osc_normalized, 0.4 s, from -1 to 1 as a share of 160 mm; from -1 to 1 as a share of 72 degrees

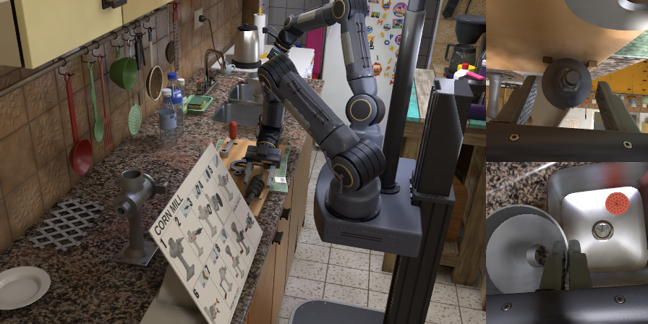R 477 -525 209, 50 7 -86, 1 -100 -8, 4. L 360 61 44, 0 86 -50, -100 0 0, 62. Base. Camera 68 1459 853, 21 -86 -46, -97 -25 3

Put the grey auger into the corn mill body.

[0.000, 0.000, 0.000, 0.000, 0.000, 0.000, 1.00, 0.000, 0.003, -0.037, 0.000, 0.000, 0.000, -0.12, 0.000, 0.000, 0.000]
